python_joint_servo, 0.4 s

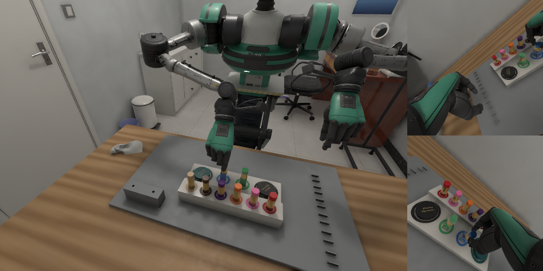R joints 87 31 -101 103 42 -68 82, 518 -21 881, 1 1 -100, 100 8 1, 7, tips 15 30 124, 16 59 126, 6 45 63, -10 42 56, -22 42 51. L joints 37 76 -35 136 51 -75 56, 426 243 971, -1 -1 -100, -100 -1 1, 15, tips 15 -26 125, 16 -68 126, 6 -43 74, -10 -40 66, -21 -39 60. Torso joints 273. Base. Camera 928 51 1292, -77 -26 -59, -32 95 0
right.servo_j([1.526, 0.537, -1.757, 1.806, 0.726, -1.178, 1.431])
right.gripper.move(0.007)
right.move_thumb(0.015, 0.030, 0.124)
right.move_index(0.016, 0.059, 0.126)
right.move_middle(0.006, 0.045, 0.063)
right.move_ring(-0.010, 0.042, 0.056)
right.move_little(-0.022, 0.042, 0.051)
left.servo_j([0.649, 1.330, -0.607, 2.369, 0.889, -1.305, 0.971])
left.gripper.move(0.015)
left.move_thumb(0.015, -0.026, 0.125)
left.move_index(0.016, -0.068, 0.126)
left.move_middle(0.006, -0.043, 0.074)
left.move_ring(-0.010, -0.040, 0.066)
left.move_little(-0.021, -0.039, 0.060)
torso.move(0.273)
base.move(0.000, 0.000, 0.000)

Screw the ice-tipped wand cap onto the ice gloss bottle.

right.servo_j([1.437, 0.271, -1.658, 1.564, 0.762, -1.716, 2.033])
right.gripper.move(0.000)
right.move_thumb(0.016, 0.036, 0.123)
right.move_index(0.017, 0.053, 0.124)
right.move_ring(-0.011, 0.042, 0.056)
right.move_little(-0.022, 0.042, 0.050)
left.servo_j([0.648, 1.328, -0.610, 2.367, 0.886, -1.304, 0.970])
torso.move(0.275)
